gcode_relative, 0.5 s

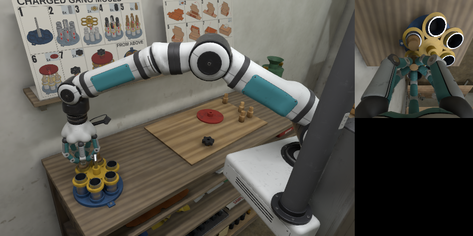R 447 587 122, 0 2 -100, -77 64 1, 21, tips 0 -18 146, 18 -6 146, 11 15 146, -11 15 146, -17 -5 146. Base. Camera -305 629 723, 76 -40 -52, -42 -90 7

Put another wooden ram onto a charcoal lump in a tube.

G91 G1 X14.6 Y-73.8 Z56.4 A0.1 B-0.1 C-1.8 S33.9
M100 (thumb) 0.0 -4.7 0.0
M100 (index) 3.7 -1.5 1.0
M100 (middle) 2.4 4.0 0.0
M100 (ring) -2.4 3.0 0.1
M100 (little) -4.3 -1.4 -0.2
